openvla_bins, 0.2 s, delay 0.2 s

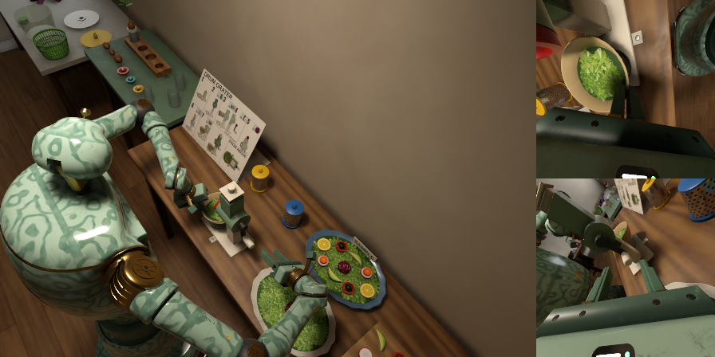R 8 247 1210, -59 -42 69, 71 12 69, 50. L -243 111 1370, 26 53 81, -95 29 12, 5. Base. Camera 1275, 5 -60 -80

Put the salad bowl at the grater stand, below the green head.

128 128 128 128 128 128 115 128 128 128 128 128 128 0 128 128 128
